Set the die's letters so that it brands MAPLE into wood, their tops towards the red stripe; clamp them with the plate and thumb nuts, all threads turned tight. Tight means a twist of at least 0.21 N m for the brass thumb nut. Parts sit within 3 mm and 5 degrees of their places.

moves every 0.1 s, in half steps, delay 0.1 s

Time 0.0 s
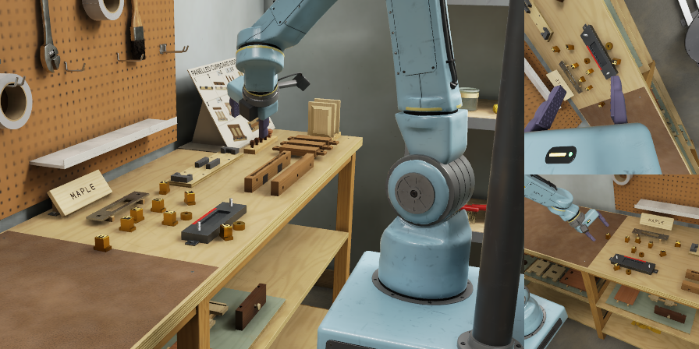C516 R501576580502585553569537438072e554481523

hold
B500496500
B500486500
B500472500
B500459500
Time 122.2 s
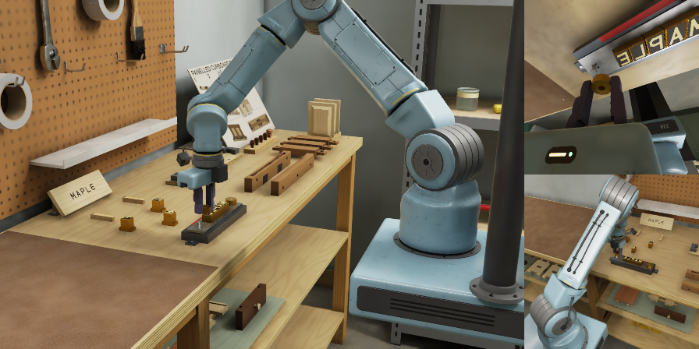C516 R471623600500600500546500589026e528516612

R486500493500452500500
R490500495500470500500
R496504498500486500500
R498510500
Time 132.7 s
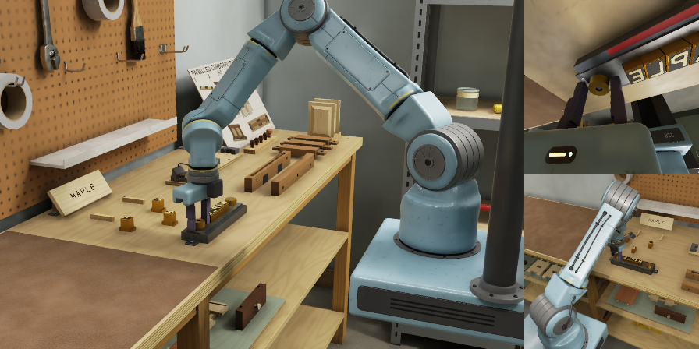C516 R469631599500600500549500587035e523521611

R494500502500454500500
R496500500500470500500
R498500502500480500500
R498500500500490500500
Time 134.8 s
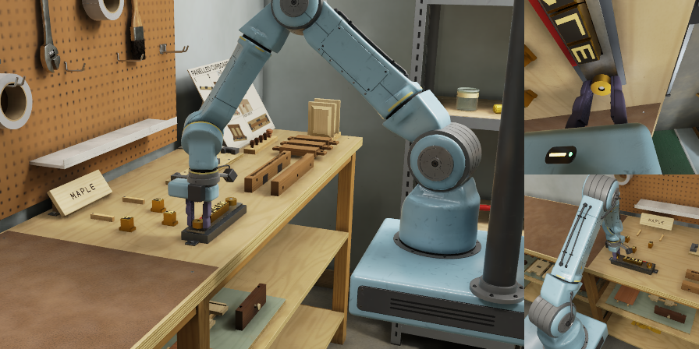C516 R470631594500600500583500444026e518515593

R490502491500616498500
R488502493500616498500
R488502497500614498500
R488502499500616498500
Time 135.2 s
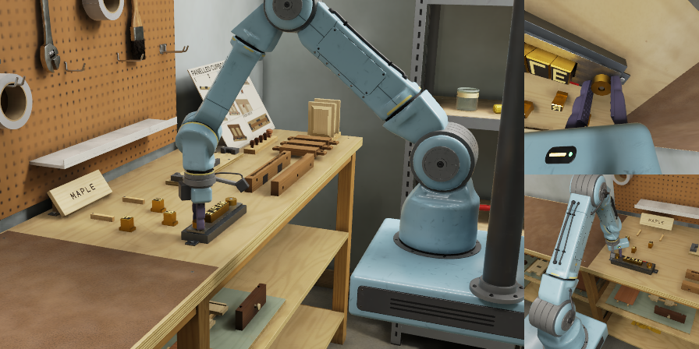C516 R467631593500600500509500400026e514514583

R490504503500614498500
R490504505500616498500
R492504508500614498500
R493504510500614498500
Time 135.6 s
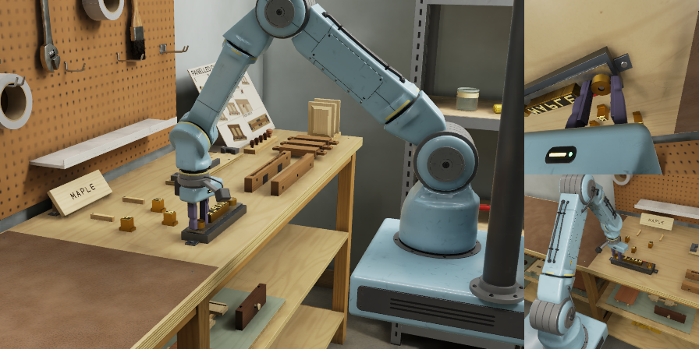C516 R464631593499600500430500429026e510516574

R495504512500614498500
R499504512500612498500
R501504514500614498500
R503504514500614498500
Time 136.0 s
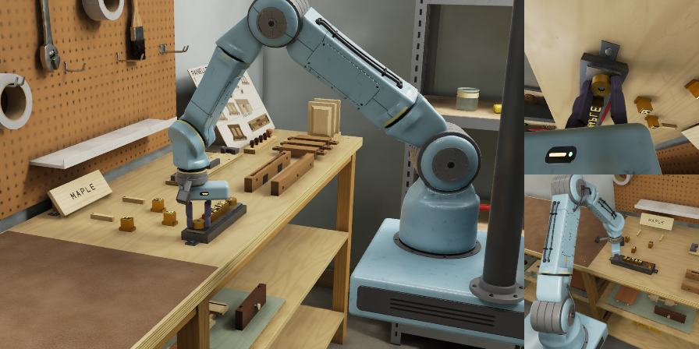C516 R464631596499600500400499508026e507519565

R507504512500616498500
R509504513500616498500
R511504511500616498500
R514504509502614498500
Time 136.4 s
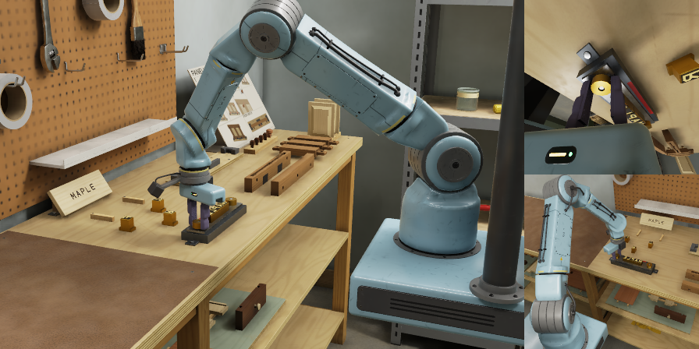C516 R465631598500600500442500582026e504523556

R514504505502614498500
R514504503500612498500
R514504501502604500500
R512502499502592500500
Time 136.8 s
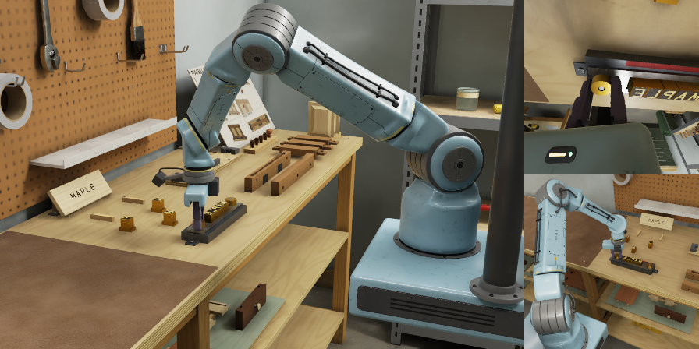C516 R468631599500600500522500598026e501528546

R508502498500570498500
R506502500500548498500
R504502500502532500500
R502502500502518500500
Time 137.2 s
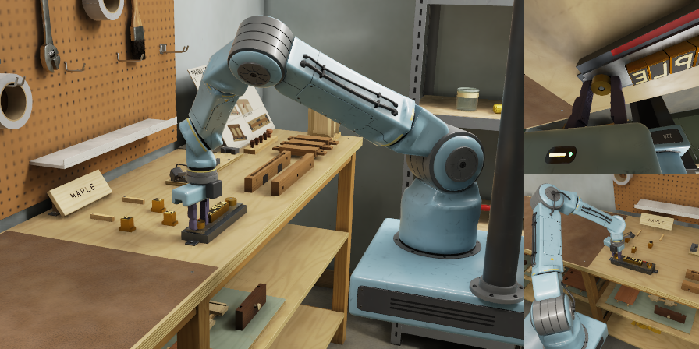C516 R469631598500600500559500580026e500532540

R502502502500508498500
hold
hold
R502502502502500500510
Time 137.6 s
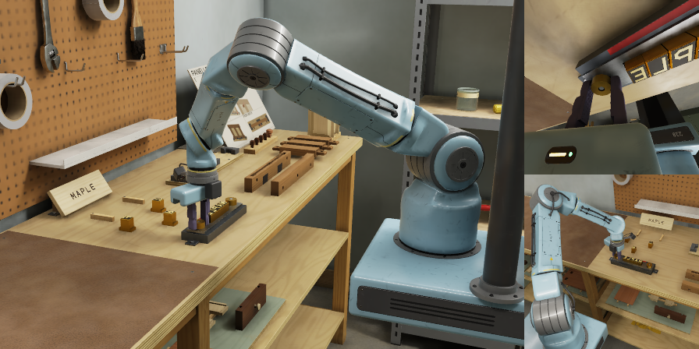C516 R469631598500600500563500578026e500532540

R504502504502496500509
R502502506500478498500
R498502508500454498500
R492500506500426500500
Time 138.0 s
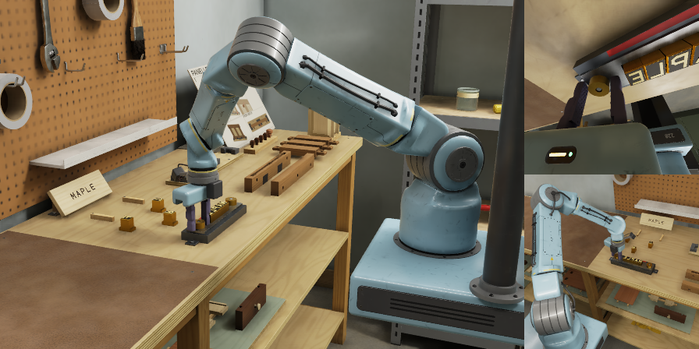C516 R469631599500600501548499588035e500531542

R488500503498406500500
R486500501498392500500
R484500499498388500500
R484500495500386500500
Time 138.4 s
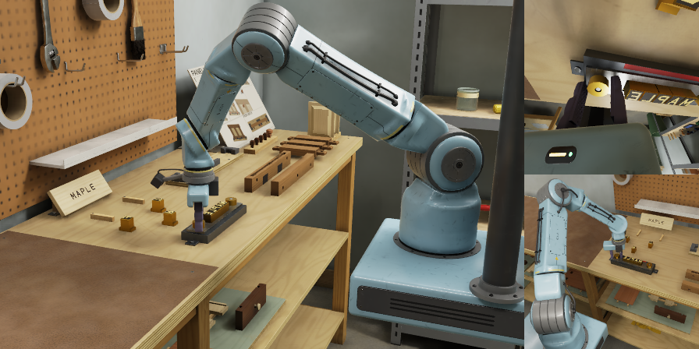C516 R466631600500600500472500596035e502525553

R486500491500388500500
R487500487498386500500
R491500487498386500500
R495500486500386500500
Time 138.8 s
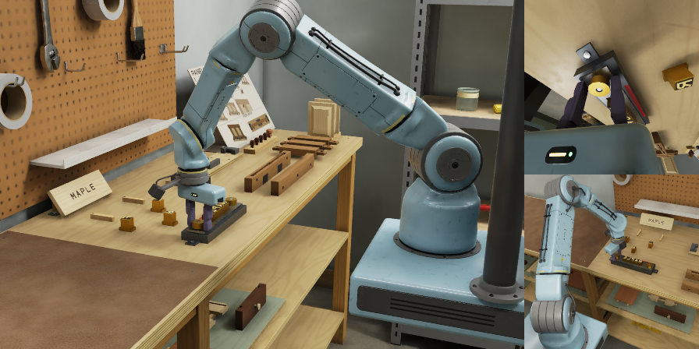C516 R463632598500600500409500541035e505521562

R497500482500384500500
R501500482500386500500
R505500484500388500500
R509500484498386500500
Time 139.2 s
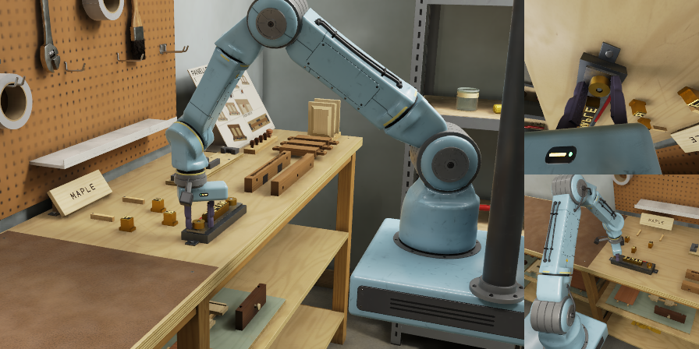C516 R463631594500600500411500455035e508517570

R511500487498388498500
R513500491500386500500
R514500493500386500500
R516500497500388500500
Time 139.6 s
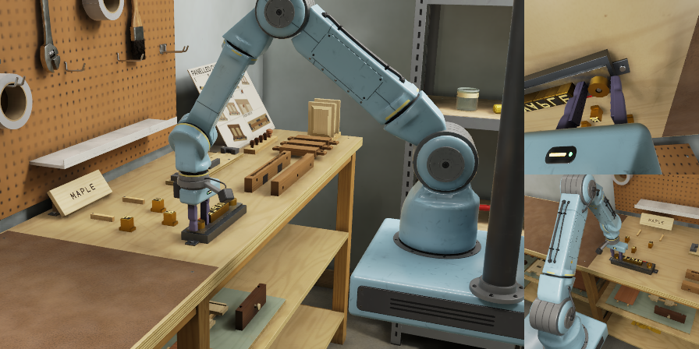C516 R466631592500600500477500403035e512515579

R516500499498388500500
R516498503498388500500
R516500509498386502500
R513500511500384502500
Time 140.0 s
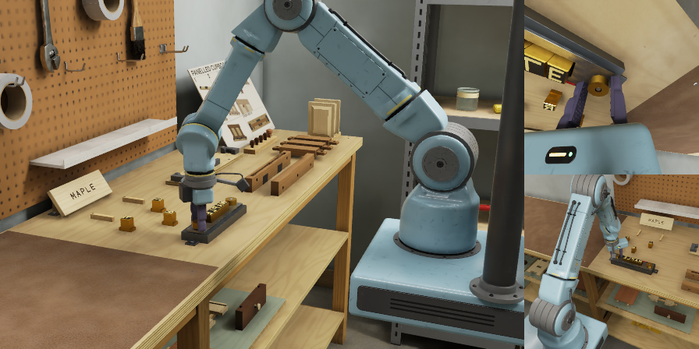C516 R469631592500600500559500419035e516514589

R511500513500386500500
R507500512500386500500
R505500516498388500500
R501500516498388500500
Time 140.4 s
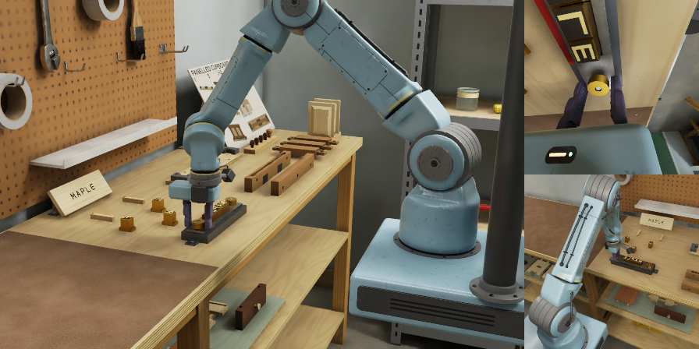C516 R471631595501600500600499493035e520516600

R497500516498390502500e512514541
R493500514500394502500e510516537
R491500514500394500500e510520539
R489500511500400500500
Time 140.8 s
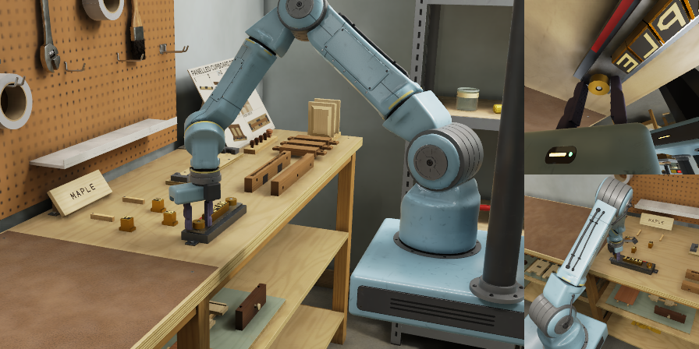C516 R470631599500600500573499568035e522519608

R490500507498406500500
R490500505500426500500
R492502504500448500500
R494500500500466500500
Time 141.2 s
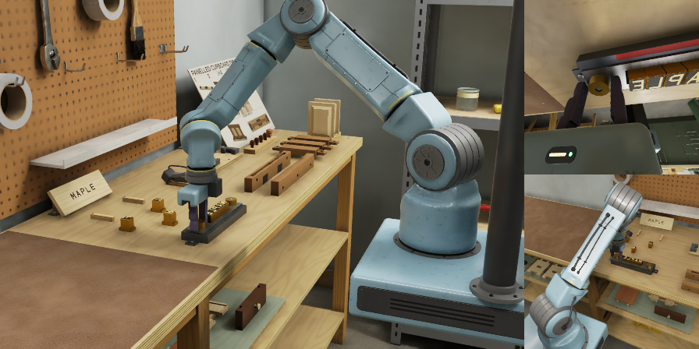C516 R468631600500600500525499597035e523523613

R498500502500480500500
R500500500498490500500
hold
R500500500500500500500
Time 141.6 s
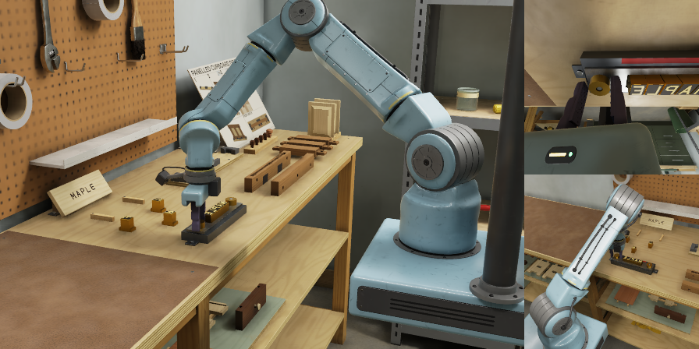C516 R468631600501600500515500599035e524524615

hold
R500500500500500500479
R500500498
R498500496
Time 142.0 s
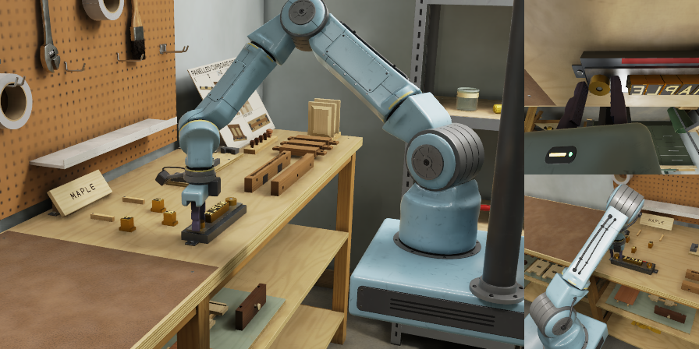C516 R468631600500600500515500599032e524524615

R500500494500516500500
R502500496500538500500
R506500494500564500500
R508500492502590500500
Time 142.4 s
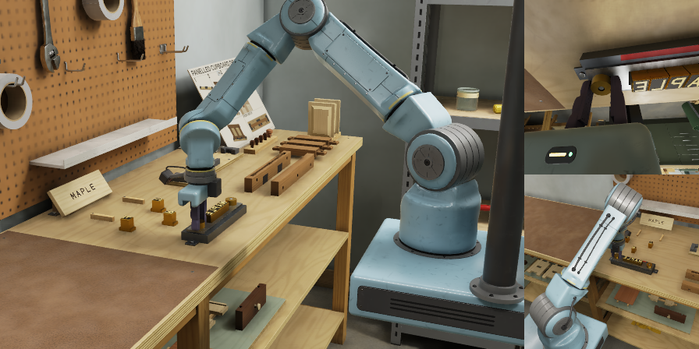C516 R468631599500600500541500591026e523522612

R509502490502604500500
R507502488500608498500
R505502488500610498500
R503502486502614498500
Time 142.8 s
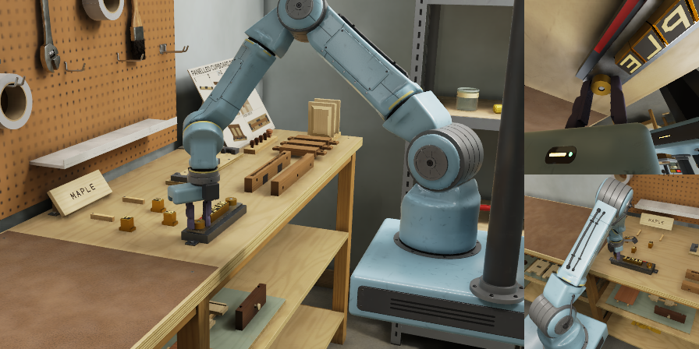C516 R470631597500600500594500533026e521518604

R501502486502614498500
R499502486500616498500
R497502488500616498500
R495502490500614498500
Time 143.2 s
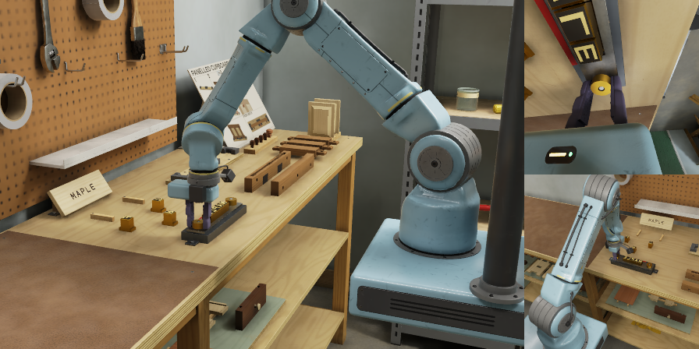C516 R470631594499600500586500449026e518515594

R492502492500614498500
R490502493500616498500
R490502495500614498500
R490502497500614498500
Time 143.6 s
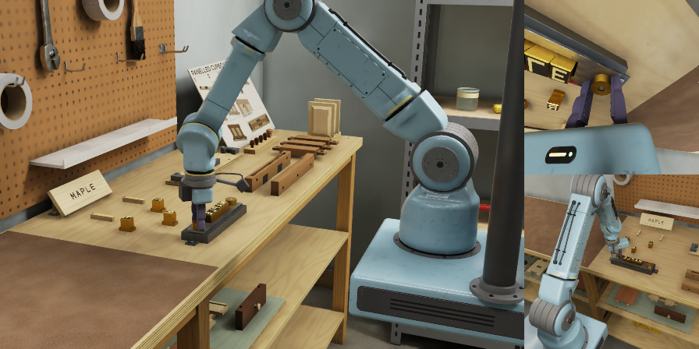C516 R467631593499600500515500401026e514514583

R492502500500594498500
R496502502500564498500
R498502502500544498500
R498502502500538498500
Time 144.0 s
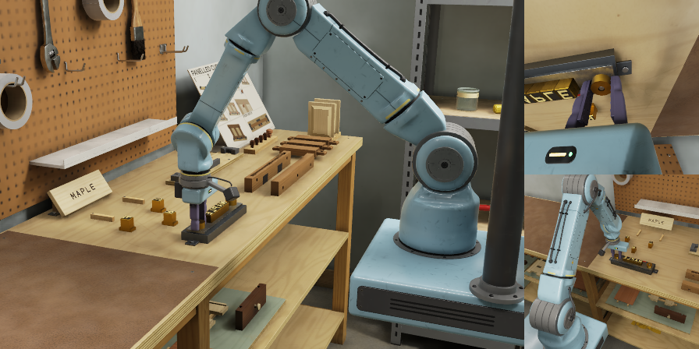C516 R465631593499600500462500408026e512515577

R500502502500538498500
R500502502500540498500
R498502504500558498500
R496502506500588498500
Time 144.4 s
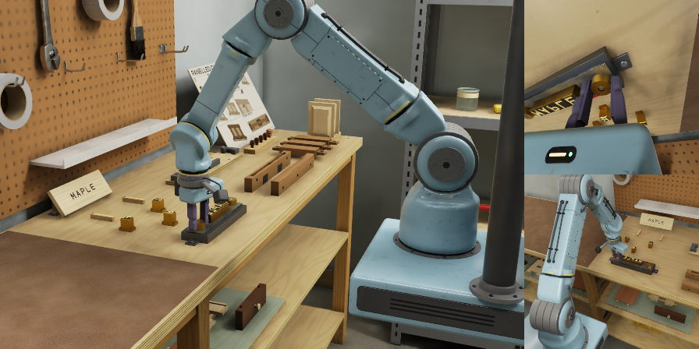C516 R464631593499600500433500426026e510516574

R497504510500608498500
R499504512500612498500
R501502510500594498500
R502502506500562498500
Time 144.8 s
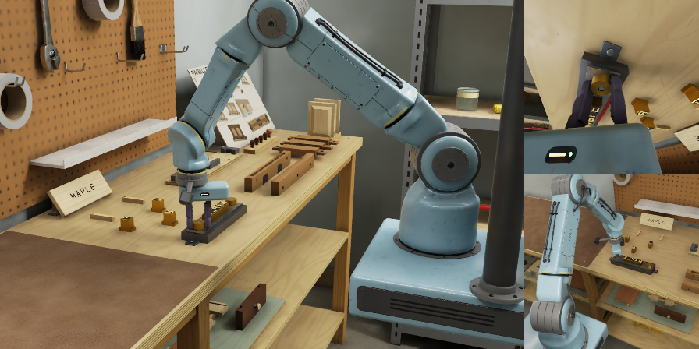C516 R463631596499600501400500495026e507518566

R504502504500544498500
R504502504500540498500
R504502502500538498500
R504502502500538498500
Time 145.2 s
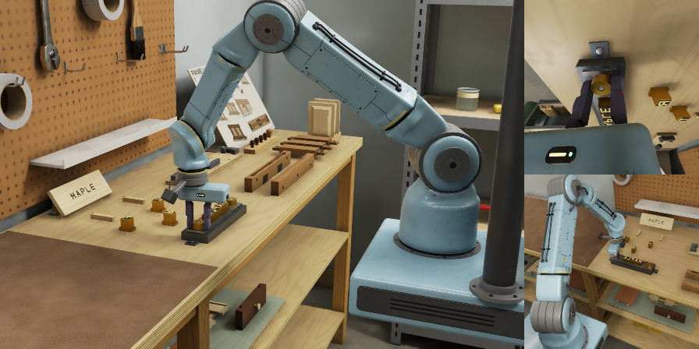C516 R464631597500600501404499527026e506520562

R506504504500558498500
R508504508500588500500
R510504509500608500500
R512504507500614500500
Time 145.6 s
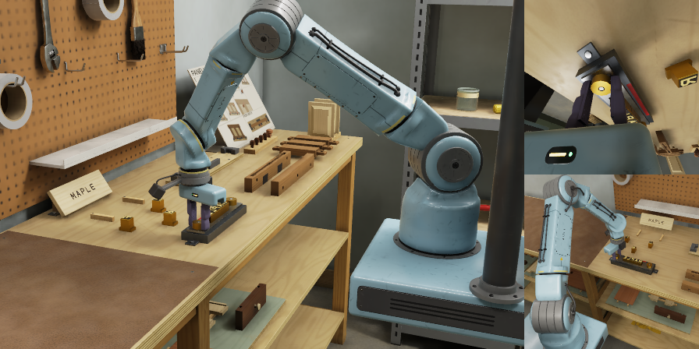C516 R465631598500600500437500578026e504523556

R514504505500616500500
R514504503500614498500
R514502501502606498500
R512502499502598500500
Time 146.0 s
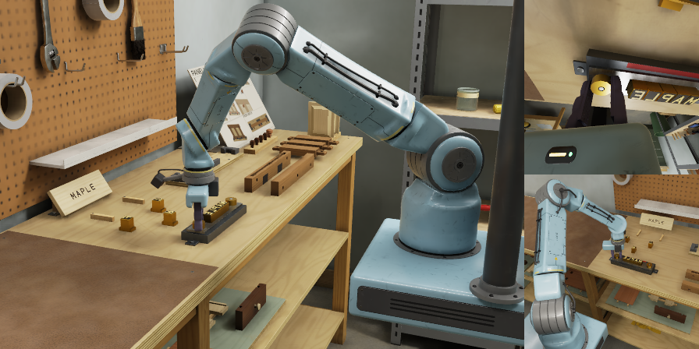C516 R467631599500600500517500599026e501529546

R508502498502576500500
R506502498502554500500
R504502500502536500500
R502502500502522500500
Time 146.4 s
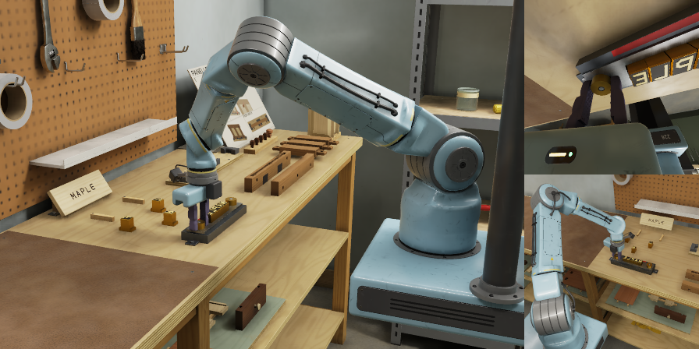C516 R469632598500600500558500581026e500532540

R502502500502512500500
hold
hold
R502502502500500498510
